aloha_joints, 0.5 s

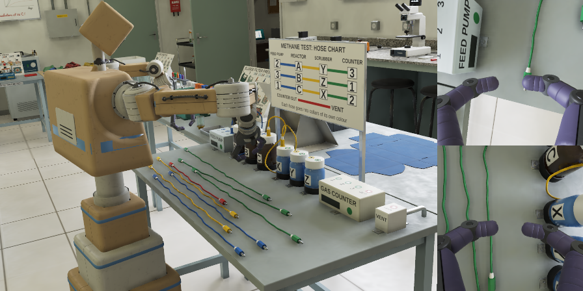R joints 102 67 -104 119 -50 1 151, 422 -267 118, 34 44 -83, 94 -22 27, 26, tips 0 -22 130, 0 21 130. L joints 95 49 -93 83 -65 12 128, 505 290 110, 24 -37 -90, -97 -5 -24, 26, tips 0 22 130, 0 -21 131. Torso joints 444. Base. Camera -549 -1544 629, 53 80 -28, 82 -57 -7
[1.662, 0.852, -1.618, 1.457, -1.140, 0.201, 2.230, 0.21, 0.000, 0.022, 0.130, 0.000, -0.021, 0.131, 1.785, 1.166, -1.823, 2.072, -0.864, 0.019, 2.635, 0.20, 0.000, -0.022, 0.130, 0.000, 0.021, 0.130, 0.444, 0.000, 0.000, 0.000]

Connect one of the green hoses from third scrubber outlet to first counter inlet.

[1.782, 0.580, -1.870, 1.265, -1.267, 0.253, 2.181, 0.21, 0.000, 0.022, 0.130, 0.000, -0.021, 0.131, 1.877, 1.013, -1.900, 1.878, -1.228, 0.106, 2.591, 0.20, 0.000, -0.022, 0.130, 0.000, 0.021, 0.130, 0.445, 0.000, 0.000, 0.000]
